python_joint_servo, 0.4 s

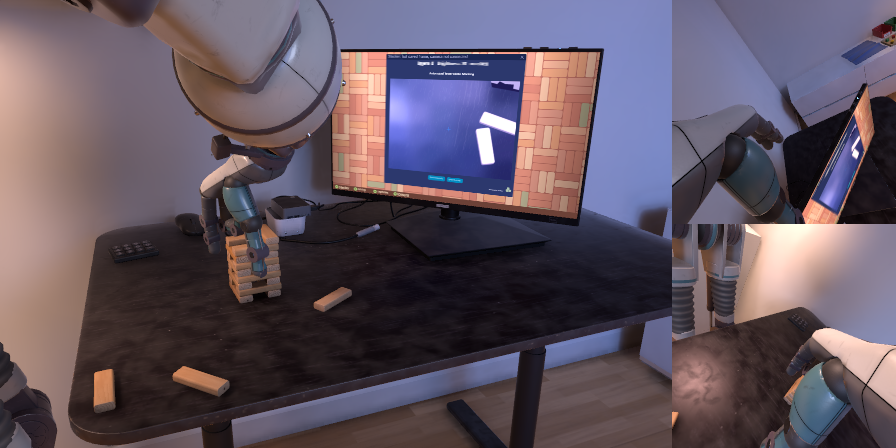R joints 59 67 -85 120 95 -49 -63, 384 -200 127, 0 0 -100, -22 97 0, 66, tips 21 -1 153, 21 117 155, 9 54 93. L joints 81 13 -38 83 32 -106 36, 814 33 599, 0 0 -100, -100 0 0, 119, tips 21 14 152, 30 -130 154, 6 -130 154. Torso joints 566. Camera 142 -918 424, 47 82 -32, 86 -50 -1
right.servo_j([1.033, 1.169, -1.491, 2.097, 1.658, -0.863, -1.101])
right.gripper.move(0.066)
right.move_thumb(0.021, -0.001, 0.153)
right.move_index(0.021, 0.117, 0.155)
right.move_middle(0.009, 0.054, 0.093)
left.servo_j([1.414, 0.224, -0.662, 1.456, 0.561, -1.846, 0.635])
left.gripper.move(0.119)
left.move_thumb(0.021, 0.014, 0.152)
left.move_index(0.030, -0.130, 0.154)
left.move_middle(0.006, -0.130, 0.154)
torso.move(0.566)

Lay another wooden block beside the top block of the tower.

right.servo_j([0.960, 1.281, -1.539, 2.072, 1.756, -0.940, -1.512])
right.move_middle(0.009, 0.054, 0.092)
left.servo_j([1.414, 0.224, -0.663, 1.455, 0.561, -1.846, 0.635])
left.move_thumb(0.021, 0.013, 0.152)
